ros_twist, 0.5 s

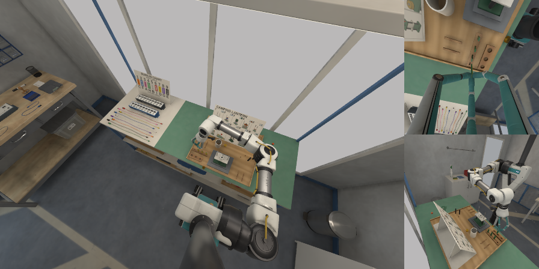R 417 244 159, -4 23 -97, -97 21 9, 0, tips 0 -7 199, 6 4 199, -3 2 199. Base. Camera 37 25 1135, 43 20 -88, 42 -91 0

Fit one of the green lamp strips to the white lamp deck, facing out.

twist: {linear: {x: -0.002, y: -0.135, z: 0.137}, angular: {x: -0.06, y: -0.03, z: 0.71}}
gripper: {position: 0.000}
thumb: {thumb_x: 0.000, thumb_y: 0.000, thumb_z: 0.000}
index: {index_x: 0.000, index_y: -0.002, index_z: 0.002}
middle: {middle_x: 0.000, middle_y: 0.000, middle_z: 0.000}
cmd_vel: {linear: {x: 0.000, y: 0.000}, angular: {z: 0.000}}
